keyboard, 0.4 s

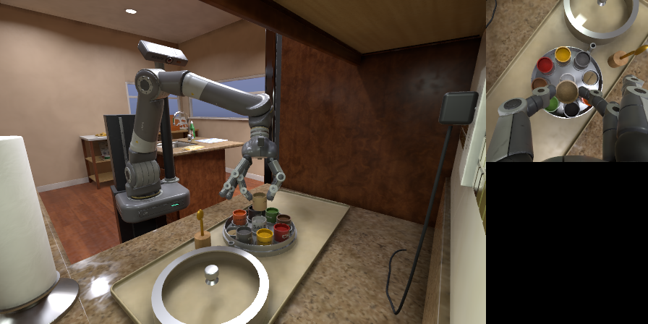R 47 248 618, -3 89 -45, -100 1 8, 38, tips 0 -32 175, 30 106 171, 0 30 178, -30 98 175. Camera 371, 0 24 97, 100 1 0

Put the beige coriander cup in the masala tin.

> a64 f10 s26 e10 x15 index 0 -3 2 ring 0 -3 1
